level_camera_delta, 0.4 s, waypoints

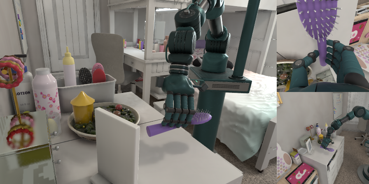R 117 285 523, -9 94 -33, 25 -30 -92, 19, tips 0 -20 143, 35 16 146, 12 18 147, -12 17 146, -35 15 145. Camera 384, 1 35 94, 100 -3 0

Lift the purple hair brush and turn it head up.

R481474552490523473484t500516493i500493498m500492498r500491497l500495498
